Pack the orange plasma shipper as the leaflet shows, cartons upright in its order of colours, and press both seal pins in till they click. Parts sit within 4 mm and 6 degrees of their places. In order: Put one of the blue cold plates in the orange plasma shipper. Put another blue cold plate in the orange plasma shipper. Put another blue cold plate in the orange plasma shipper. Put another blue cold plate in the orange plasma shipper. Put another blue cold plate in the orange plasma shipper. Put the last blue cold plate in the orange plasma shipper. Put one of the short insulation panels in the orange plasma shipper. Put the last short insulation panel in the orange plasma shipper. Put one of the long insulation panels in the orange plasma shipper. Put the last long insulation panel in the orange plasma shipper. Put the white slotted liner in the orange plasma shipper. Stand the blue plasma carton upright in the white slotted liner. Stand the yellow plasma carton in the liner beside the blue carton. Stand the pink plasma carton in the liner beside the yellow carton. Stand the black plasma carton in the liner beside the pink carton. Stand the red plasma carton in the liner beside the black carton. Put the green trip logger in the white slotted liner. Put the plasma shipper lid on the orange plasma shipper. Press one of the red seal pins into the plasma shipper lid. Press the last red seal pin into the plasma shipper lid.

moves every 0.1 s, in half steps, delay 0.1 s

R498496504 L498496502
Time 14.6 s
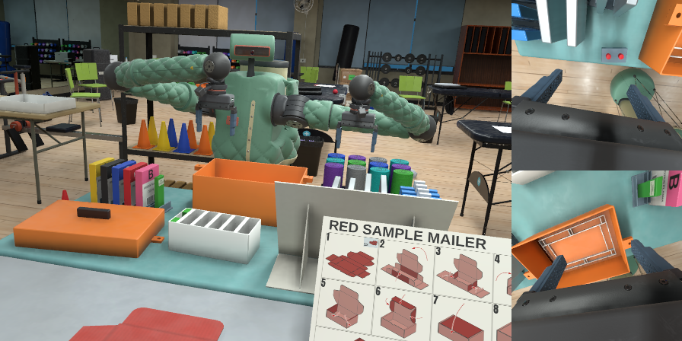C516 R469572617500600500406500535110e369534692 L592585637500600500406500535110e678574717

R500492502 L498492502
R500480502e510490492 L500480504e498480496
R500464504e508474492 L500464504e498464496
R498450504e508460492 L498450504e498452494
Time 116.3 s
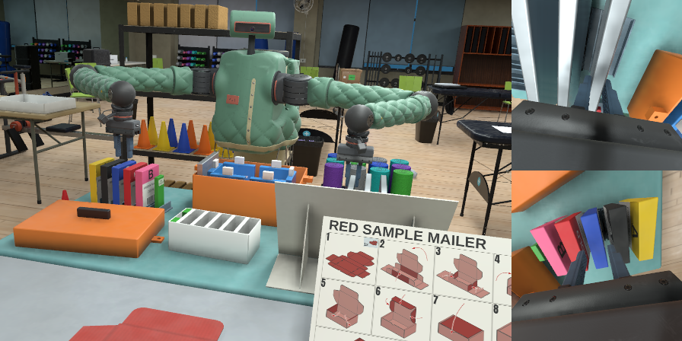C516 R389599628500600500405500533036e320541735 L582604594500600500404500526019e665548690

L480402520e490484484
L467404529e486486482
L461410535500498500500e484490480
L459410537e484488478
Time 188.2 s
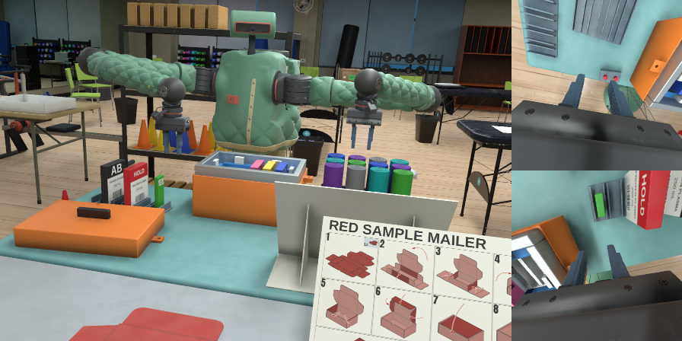C516 R428595630500600500404500528036e337522715 L591579615500600500403500522040e675544708

R390508506500502500500e457520549
R392508506500502500500e463514547
R390508504500504502500
R390508504
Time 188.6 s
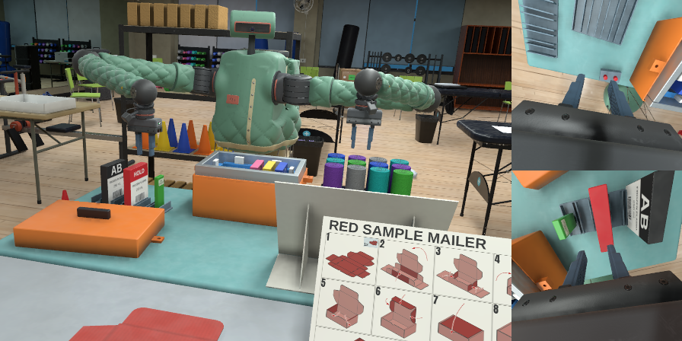C516 R401597631500600500405500530036e324526731 L591579615500600500403500522040e675544708

R396506506500502500500
R406506506500502500500e477512536
R424506505500502500500e486508524
R452502503e496506506
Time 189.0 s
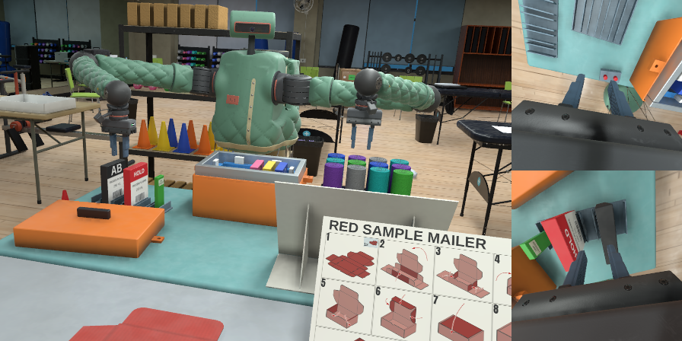C516 R381599632501600500405501532036e318528741 L591579615500600500403500522040e675544708

R474500503
hold
hold
hold
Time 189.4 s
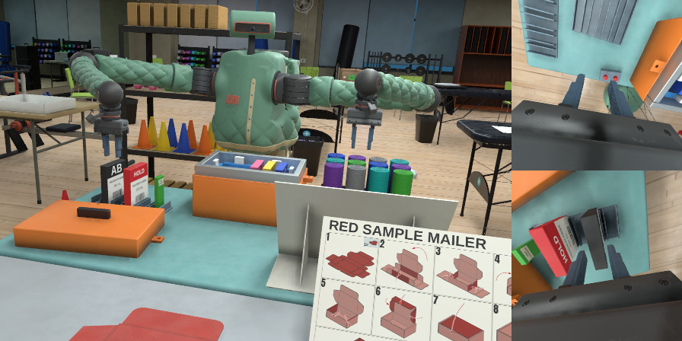C516 R378600632501600500405501532036e317528743 L591579615500600500403500522040e675544708

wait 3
R500498502
hold
R500498502
hold
hold
R500508502500502500500
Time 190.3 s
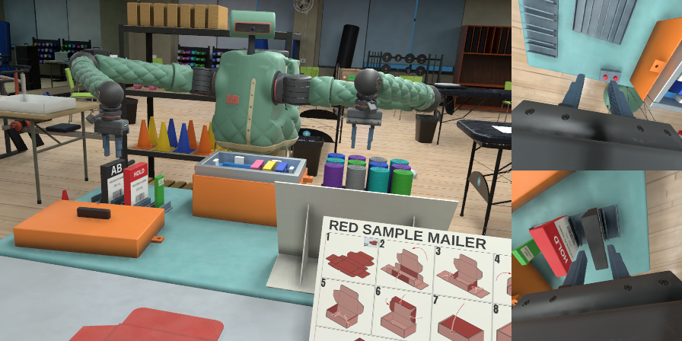C516 R378600632500600500405500532036e317528743 L591579615500600500403500522040e675544708

R500520502
R500532502
R498538502500500502500
R498530502
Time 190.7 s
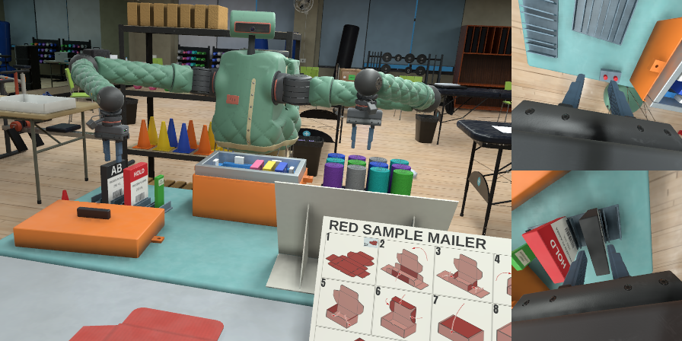C516 R378605632500600500405500533036e317531742 L591579615500600500403500522040e675544708

R500518502
R500506504
R500500504
hold
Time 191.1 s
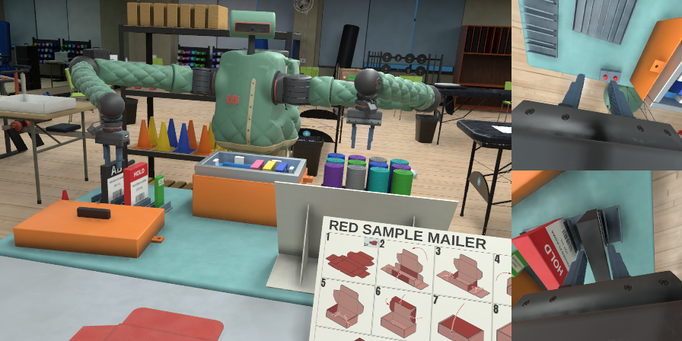C516 R378609632499600500405499533036e317533741 L591579615500600500403500522040e675544708

R498498502500500500464
hold
hold
hold
hold
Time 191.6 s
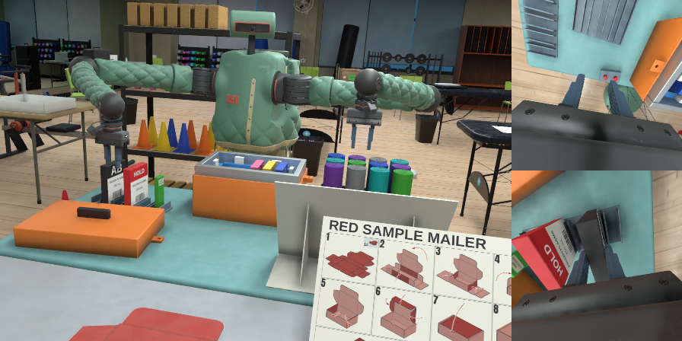C516 R378609632499600500405499533028e317533741 L591579615500600500403500522040e675544708

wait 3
R500482502
R500460502e506484492
R500430502e506468496
R500404504e506464498
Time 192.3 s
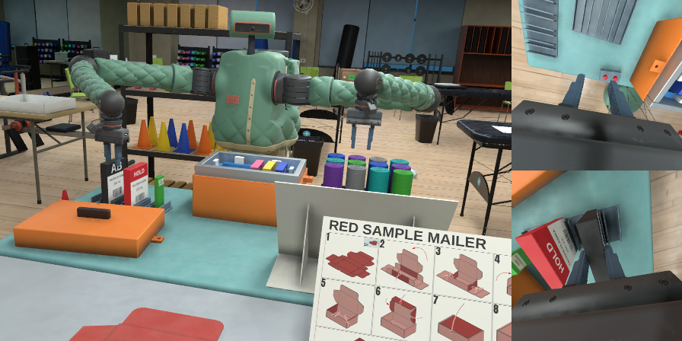C516 R378606632499600500405499533028e317531741 L591579615500600500403500522040e675544708

R500392504e506466498
R498390502e508460498
R500390500e512460492
R508392500e514460490
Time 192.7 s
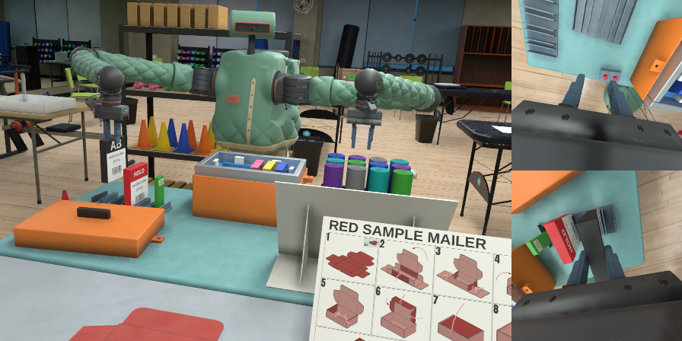C516 R378584632499600500405499533028e318522743 L591579615500600500403500522040e675544709

R526398501e520460480
R548410503e525462472
R574434501e533468457
R590456502500498500500e537474449
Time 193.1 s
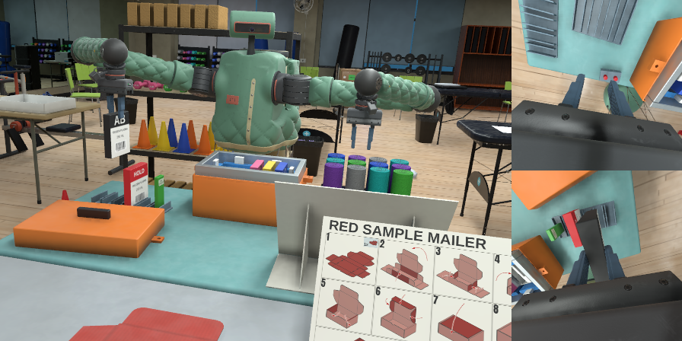C516 R384563632499600500405499532028e321512742 L591579615500600500403500522040e675544708

R602478502500496498500e539486443
R604490502e541490441
R606496502500496500500e545488439
R606496502e549488437
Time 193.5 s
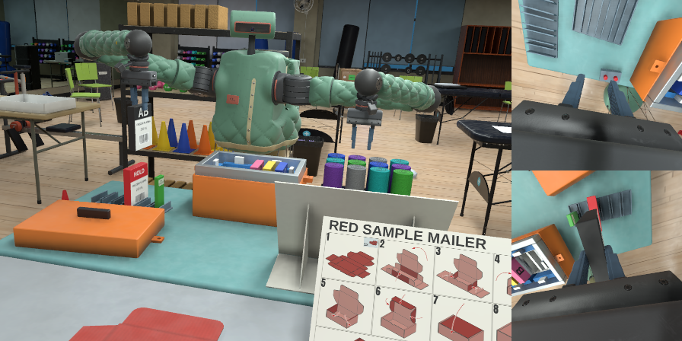C516 R405557631500600500405500531028e328507732 L591579615500600500403500522040e675544708

R604496502500498500500e551490439
R606496504498496498500e555492437
R606494504e559490437
R604494502500496500500e563490437
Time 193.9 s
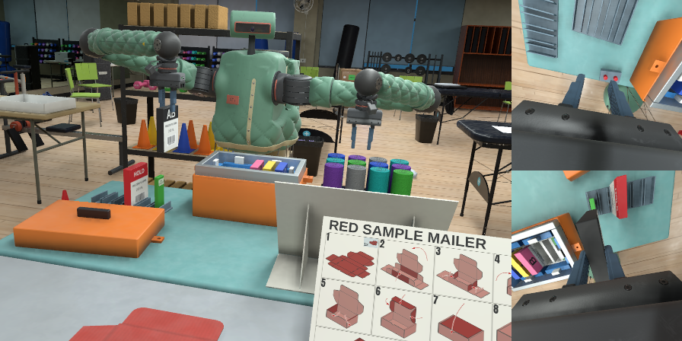C516 R432557631500600500404500528028e341503717 L591579615500600500403500522040e675544708

R606496502e569492433
R604496502500498500500e569494437
R604496502500496498500e573494439
R604496502e575496441
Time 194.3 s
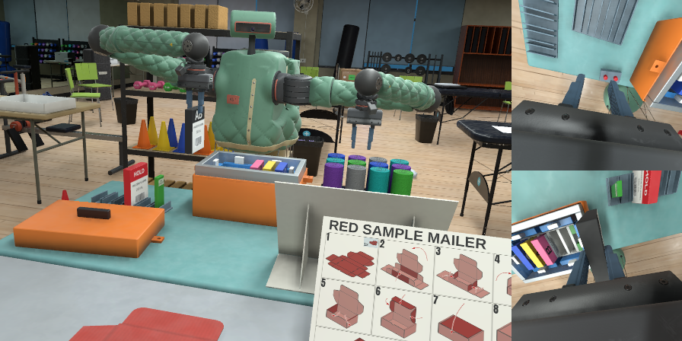C516 R453557631499600500404499526028e352501708 L591579615500600500403500522040e675543708

R604494504498498500500e581496442
R604494504498498500500e585496444
R606498502500496500500e587500446
R602506502500496498500e587506448
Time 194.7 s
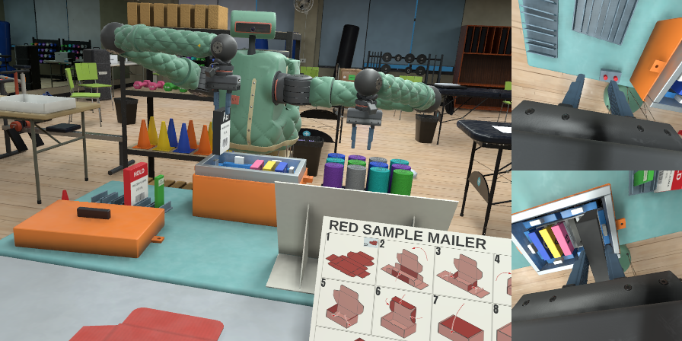C516 R476557631500600500403500524028e368498697 L591579615500600500403500522040e675544708

R578536502e567522455
R550566503e547538461
R522578504e529546469
R504574504e514546476
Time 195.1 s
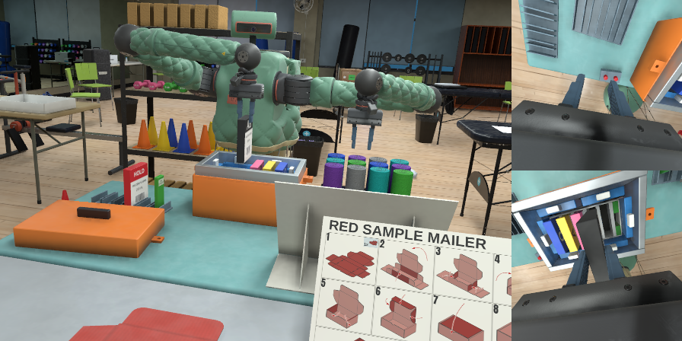C516 R495568631500600500403500523028e382503687 L591579615500600500403500522040e675544708

R498554504
R498530504
R498510504
hold
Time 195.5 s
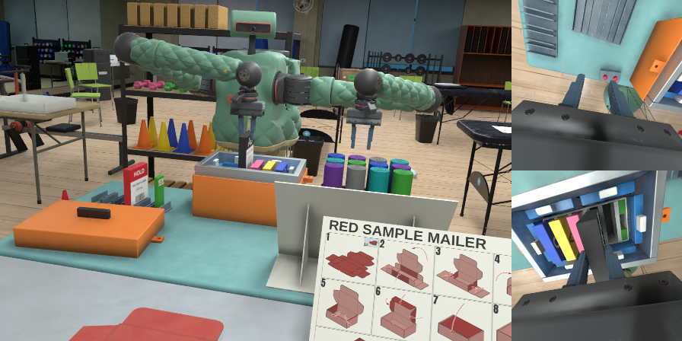C516 R495579631501600500403500523028e381507686 L591579615500600500403500522040e675544708

hold
hold
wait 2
R500502500
R500510500500498502500
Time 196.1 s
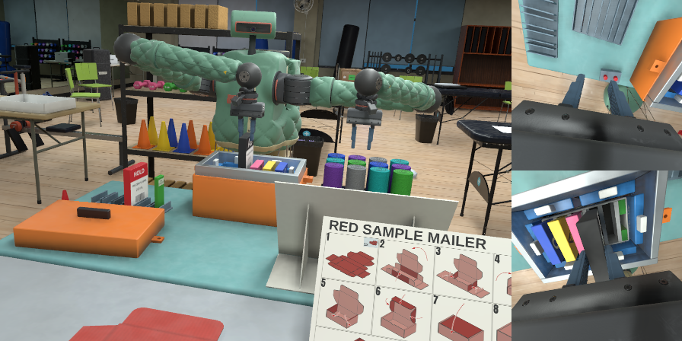C516 R495579631500600500403500523028e381508686 L591579615500600500403500522040e675544708

R498516500
R498520502
R498532504
R498542504e510526488
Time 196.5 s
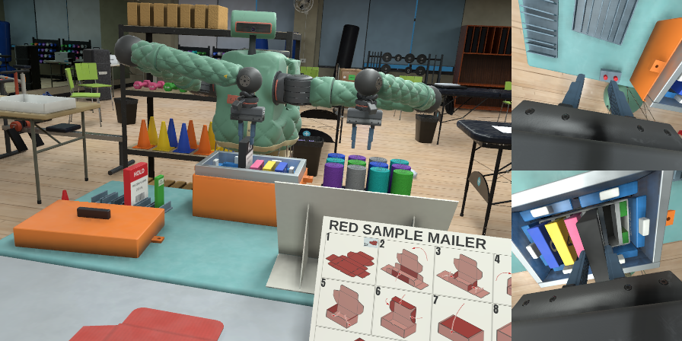C516 R495584630499600500402499522028e382510685 L591579615500600500403500522040e675544708

R498550502
R500554502
R500552504
R498544504
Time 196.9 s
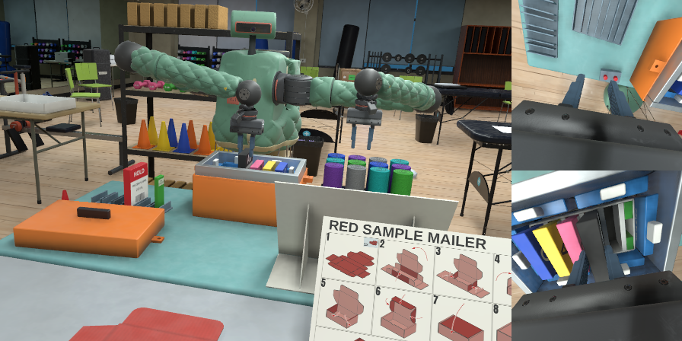C516 R495595630500600500402500522028e382516683 L591579615500600500403500522040e675544708

R498530504
R500516502
R500504504e510506494
hold
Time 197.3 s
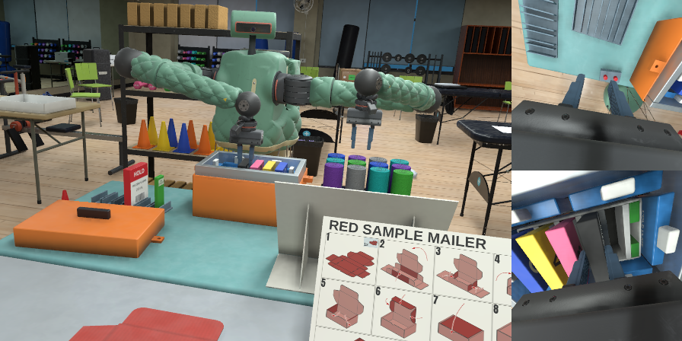C516 R495603630500600500402500522028e382520682 L591579615500600500403500522040e675544708

hold
hold
R498498502500500500510
R498498502500500500505
hold
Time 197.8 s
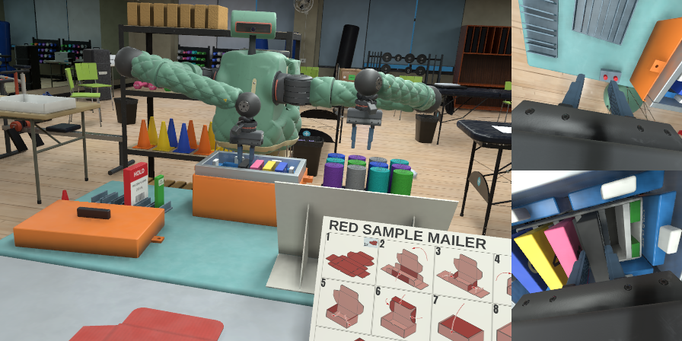C516 R495604630500600500402500522028e383520682 L591579615500600500403500522040e675544708

hold
R500498502
hold
R500494502
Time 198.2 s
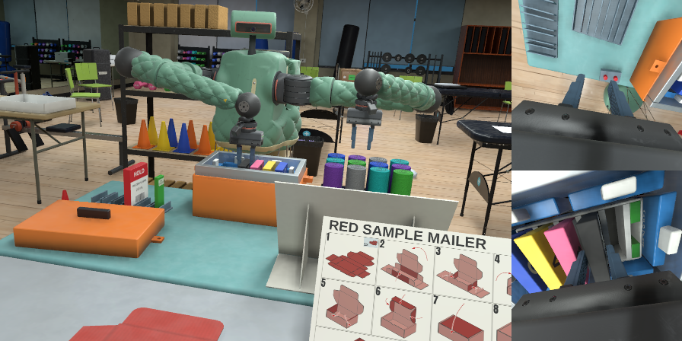C516 R495604630500600500402499522033e383520682 L591579615500600500403500522040e675544708

R498480504
R494462504498502500503
R476442502
R452434499
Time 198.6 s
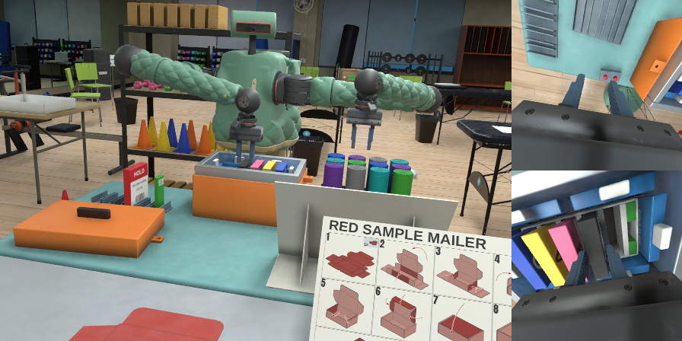C516 R493597630499600500403499523036e380516684 L591579615500600500403500522040e675544708

R420452496500502500500e449486529
R400482496e437498535
R392494496502504500500e433508537
R390498496e433514539
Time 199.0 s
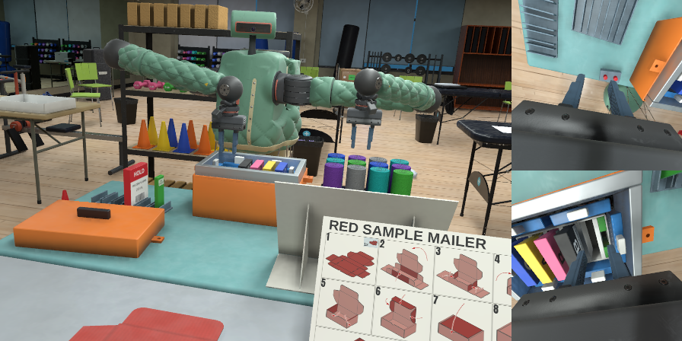C516 R476591629499600500403500524036e370513690 L591579615500600500403500522040e675544708

R394498496500504500500e439512539
R394498496e441512541
R392496496500504500500e443512543
R390498496500504500500e445516543
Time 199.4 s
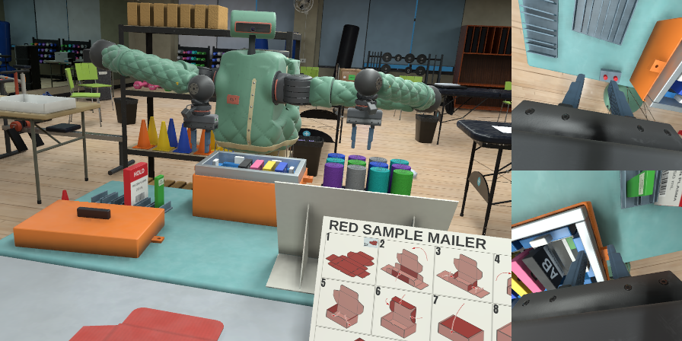C516 R452591628500600500404500527036e354515701 L591579615500600500403500522040e675544708

R392496496e451514541
R392496496500504500500e453510543
R392498496e457512541
R394498496500504500500e461514539
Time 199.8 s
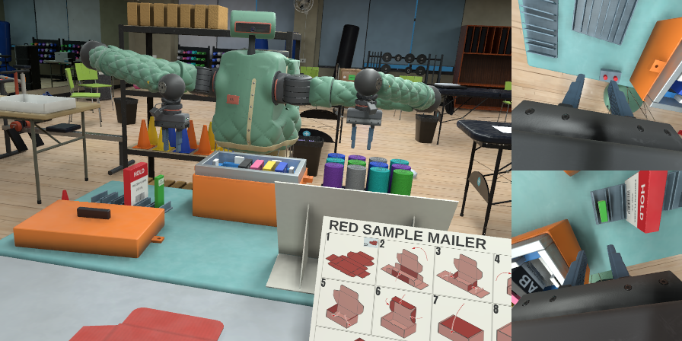C516 R428591626500600500404500529036e340516713 L591579615500600500403500522040e675544708

R392498496e463516539
R396502496500502502500e467518535
R414520496500502502500e475520526
R438538499500502500500
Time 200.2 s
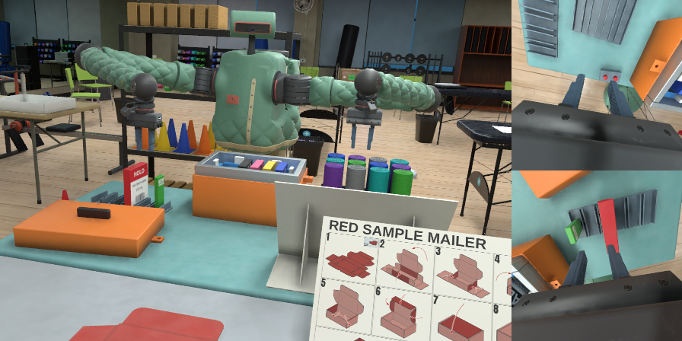C516 R406592625500600500405500531036e330519724 L591579615500600500403500522040e675544708

R466538499
R486526500
R498512502
hold
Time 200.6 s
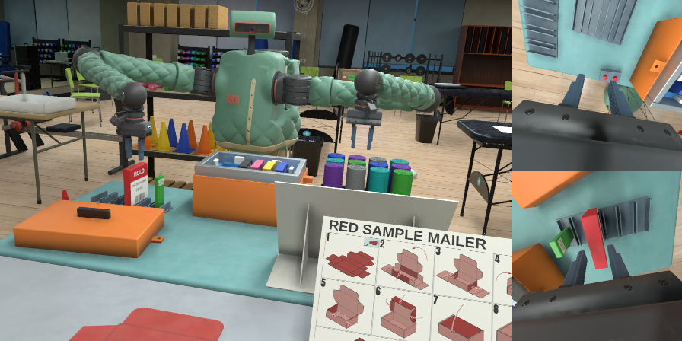C516 R399599624500600500405500532036e327523727 L591579615500600500403500522040e675544708

hold
hold
R500508502
R500520502498502500500
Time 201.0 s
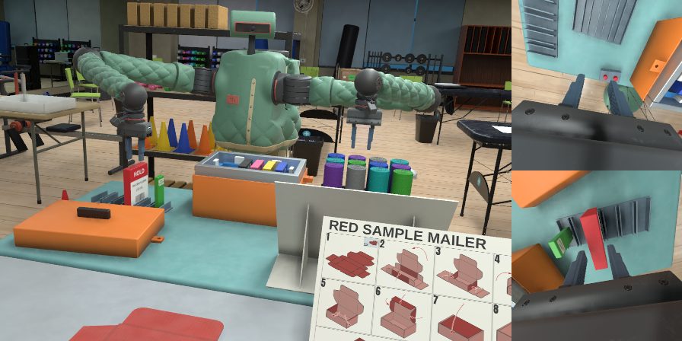C516 R399600624500600500405500532036e327523727 L591579615500600500403500522040e675544708

R500532502
R498536502
R498530502
R500520502e508510486
